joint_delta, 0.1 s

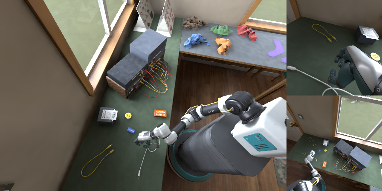R joints 4 18 108 0 -68 68, 500 -343 82, 36 29 -89, 62 -79 -1, 12, tips 17 28 106, 18 66 107, 7 44 74, -10 40 66, -21 39 60. Torso joints 345. Base. Camera 591 -250 1054, -31 -37 -88, -81 59 3

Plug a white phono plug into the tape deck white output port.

R533483427519567464499t500500500i500500500m500500500r500500500l500500500 B500500500
